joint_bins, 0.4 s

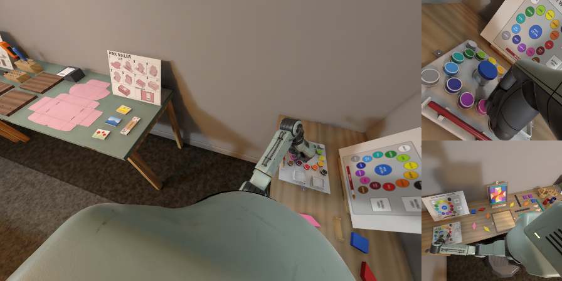R joints 5 27 88 -35 -99 60, 671 -163 42, 0 0 -100, 25 -97 0, 0, tips 28 53 96, 23 57 149, 8 53 90, -13 48 80. Torso joints 576. Base. Camera 93 36 765, 49 29 -82, 51 -86 0

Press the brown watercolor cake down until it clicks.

129 105 156 132 131 114 0 128 128 128 128 128 128 128 128 128 128 128 128 128 128 128 128
